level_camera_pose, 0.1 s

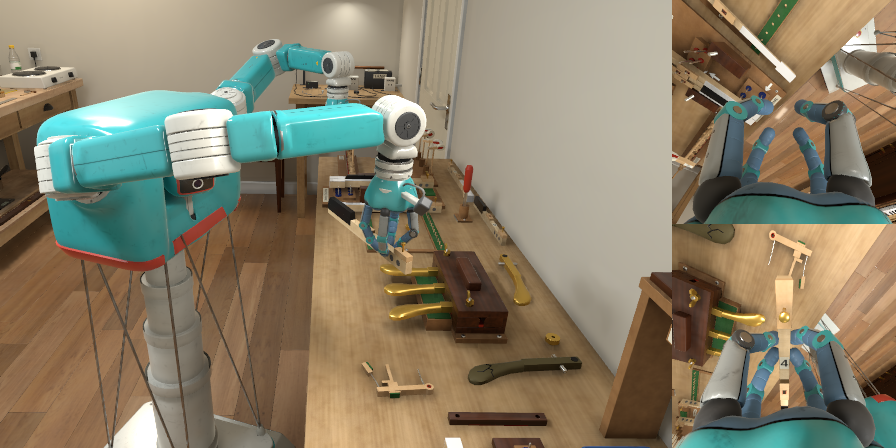R 95 389 780, -1 100 0, -95 -1 33, 15, tips 0 -14 122, 15 0 122, 0 15 122, -14 0 122. L 11 391 1449, 1 100 0, -2 0 -100, 36, tips 0 25 123, 25 0 123, 0 -24 123, -24 0 123. Base. Camera 1460, 1 41 91, 100 -2 0
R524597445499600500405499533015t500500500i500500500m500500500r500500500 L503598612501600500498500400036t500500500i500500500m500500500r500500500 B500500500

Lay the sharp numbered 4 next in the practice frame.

R524597445499600500405499532000t500511494i483500490m501485492r516500491 L503598612501600500499500400036i501500500 B473493564
